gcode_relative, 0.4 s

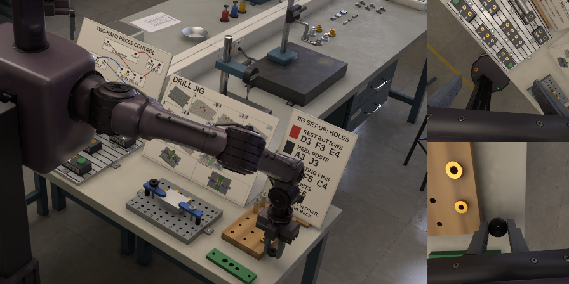R 366 -554 46, 0 0 -100, -7 -100 0, 28. L 368 248 454, 0 0 -100, 64 -77 0, 110. Base. Camera -858 -992 1274, 73 39 -57, 52 -85 8

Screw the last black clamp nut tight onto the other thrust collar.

T1 G91 G1 X-2.2 Y66.2 Z29.4 A0.0 B0.3 C26.2 S19.3
T2 G91 G1 X-0.3 Y0.5 Z0.0
